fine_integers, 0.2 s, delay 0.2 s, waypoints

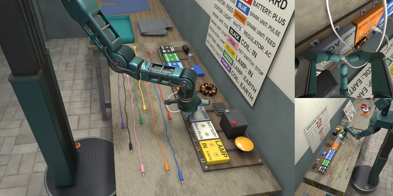R 582 -162 64, 57 48 -66, 50 44 75, 23, tips 0 -19 136, 18 10 136, -18 10 136. Base. Camera 232 -894 755, 13 75 -65, 99 -14 3
58168,-16248,6410,10746,23483,10512,2305,0,-1894,13577,1758,1015,13621,-1752,1012,13633,0,0,0

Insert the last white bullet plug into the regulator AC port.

56463,-17080,8478,10766,23490,10522,2523,0,-2183,13683,1756,1052,13585,-1792,1015,13594,1,0,-2
